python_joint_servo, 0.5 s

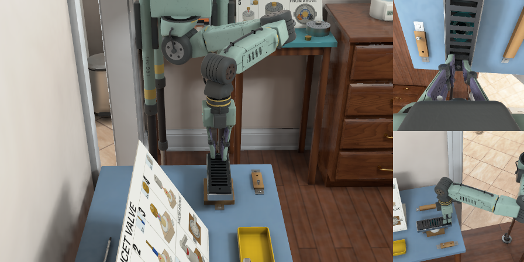R joints -69 108 87 103 -109 -89 -41, 697 135 910, 0 0 -100, 12 -99 0, 16. Torso joints 618. Base. Camera 1890 156 1674, -86 -6 -51, -6 100 -1
arm.servo_j([-1.210, 1.889, 1.516, 1.790, -1.895, -1.556, -0.709])
arm.gripper.move(0.016)
torso.move(0.618)
base.move(0.000, 0.000, 0.000)

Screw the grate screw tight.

arm.servo_j([-1.232, 1.891, 1.513, 1.801, -1.899, -1.552, -1.884])
